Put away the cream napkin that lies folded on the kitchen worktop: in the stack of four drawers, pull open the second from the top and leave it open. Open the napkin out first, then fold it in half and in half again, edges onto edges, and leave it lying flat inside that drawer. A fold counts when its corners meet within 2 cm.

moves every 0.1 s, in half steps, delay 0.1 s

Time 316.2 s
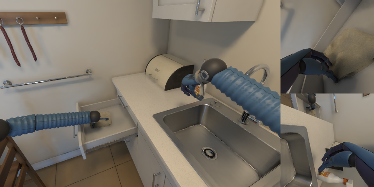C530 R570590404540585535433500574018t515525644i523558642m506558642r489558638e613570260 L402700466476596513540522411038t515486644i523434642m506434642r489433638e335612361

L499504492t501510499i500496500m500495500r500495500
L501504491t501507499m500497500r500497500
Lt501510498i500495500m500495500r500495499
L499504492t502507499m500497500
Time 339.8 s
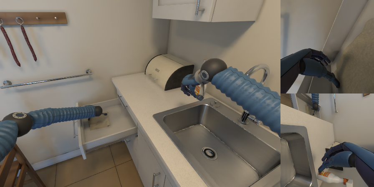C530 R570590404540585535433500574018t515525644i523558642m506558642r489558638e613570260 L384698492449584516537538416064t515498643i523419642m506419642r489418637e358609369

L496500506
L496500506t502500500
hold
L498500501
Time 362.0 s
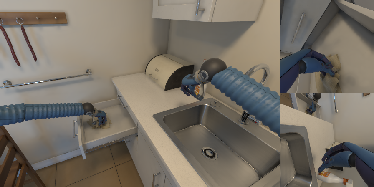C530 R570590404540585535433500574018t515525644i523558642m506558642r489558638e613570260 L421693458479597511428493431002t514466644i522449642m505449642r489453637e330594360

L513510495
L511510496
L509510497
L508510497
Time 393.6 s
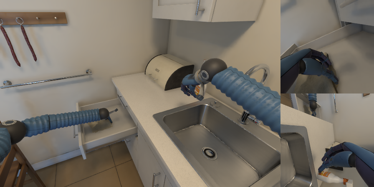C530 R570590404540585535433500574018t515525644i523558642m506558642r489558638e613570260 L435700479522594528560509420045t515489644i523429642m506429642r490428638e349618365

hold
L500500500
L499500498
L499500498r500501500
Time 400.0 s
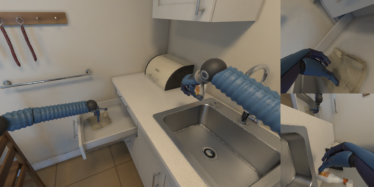C530 R570590404540585535433500574018t515525644i523558642m506558642r489558638e613570260 L411690474498600506524506403056t515494644i523423642m506423642r490422637e334606361

L464498481492516520500
L474496486494512515500e497490499
L484494491496508508500
hold
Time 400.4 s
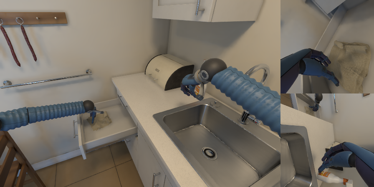C530 R570590404540585535433500574018t515525644i523558642m506558642r489558638e613570260 L402690471484599502512504401056t515494644i523423642m506423642r490422637e330603360

hold
hold
L502496499t500499500
L504496505501496497500t500496500i500504500m500504500r500503500
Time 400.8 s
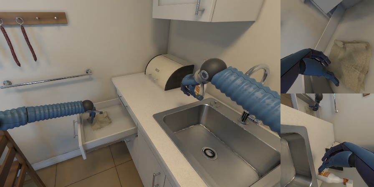C530 R570590404540585535433500574018t515525644i523558642m506558642r489558638e613570260 L402690470483599501510503401055t515494644i523423642m506423642r490422637e329602360

L509498514504490492500t500495500i500507500m500507500r500507500
L517500526504484486500t500495500i500510500m500505500r500510500
L524502534504478482500t500495500i500505500m500505500r500505500
L526502540505474477500t500499500i500501500m500501500r500504500
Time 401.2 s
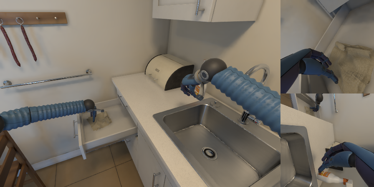C530 R570589404540585535433500574018t515525644i523558642m506558642r489558638e613570260 L404691475490600501519503402041t515486644i523431642m506429642r490431637e332604361

L526502540507474477500t500495501i500502500m500502500e548520517
L524502538507476478500t499499500i500502500r500501500
L526500538506476479500t499498500i500501500
L520504529505482484500t500495500i500502499m500502499
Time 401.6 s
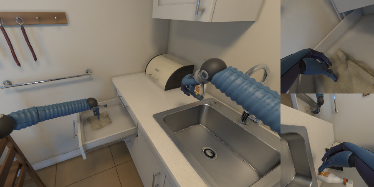C530 R570589404540585535433500574018t515525644i523558642m506558642r489558638e613569260 L411692484506600505537502407035t515483645i523434642m506432642r490433637e340607363

L517508519505488490500t500501500i500501500m501500500
L512512511502492495500t500502500i500500501m500502500
L510514505501496497500i500499501
L507516502
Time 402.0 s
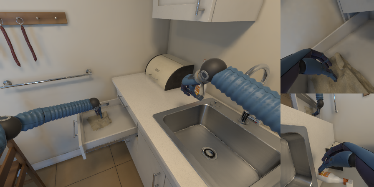C530 R570590404540585535433500574018t515525644i523558642m506558642r489558638e613569260 L415695488513599507545501411035t515483645i523434643m506433642r490433637e346611365

L504516501
L504508499
hold
hold
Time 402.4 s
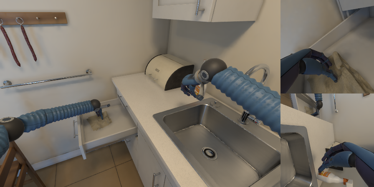C530 R570590404540585535433500574018t515525644i523558642m506558642r489558638e613569260 L415699489513599508545501411035t515484645i523434643m506434642r490433637e348613365

hold
L508494504
L515492507
L522490509499500498500
L518488511
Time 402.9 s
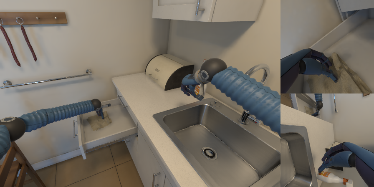C530 R570589404540585535433500574018t515525644i523558642m506558642r489558638e613569260 L417698489513599508545501411035t515484645i523434643m506434642r490433637e350613366

L518492509
L517496507e537504509
L513502506502500499500
L512504504
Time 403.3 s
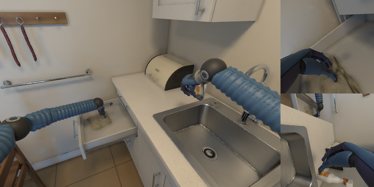C530 R570590404540585535433500574018t515525644i523558642m506558642r489558638e613569260 L421698492514599507545500411035t515484645i523434643m506434642r490433637e355613367

L512506504
L512504504
hold
hold
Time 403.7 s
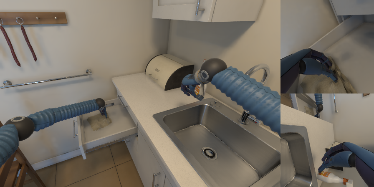C530 R570590404540585535433500574018t515525644i523558642m506558642r489558638e613569260 L424699493514599508545501411035t515484645i523434643m506434642r490433637e358615368

L499496498
L499496498
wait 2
L502498499
L503502501
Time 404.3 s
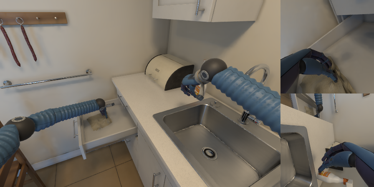C530 R570590404540585535433500574018t515525644i523558642m506558642r489558638e613570260 L424700493514599508545501411035t515484645i523434643m506434642r490433637e359615368

L503504501
L502502499
L501502497
hold
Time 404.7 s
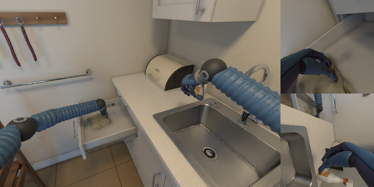C530 R570590404540585535433500574018t515525644i523558642m506558642r489558638e613570260 L424701494514599508545501411035t515484645i523434643m506434642r490433637e360616368

L499500498
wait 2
Li500500499
hold
L499502498
hold
Lt501499500i500500501
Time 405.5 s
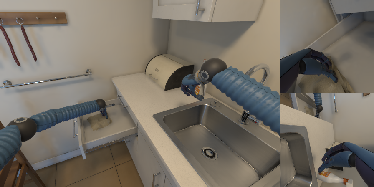C530 R570590404540585535433500574018t515525644i523558642m506558642r489558638e613570260 L424701494514599508545500411035t515484644i523434642m506434642r490433637e360616368

hold
L501504497
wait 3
L497504499t500501500i500497500m500498501r500499500
L496504501500500500500
L497504503498502501500t500504499i500495499m500496500r500497500
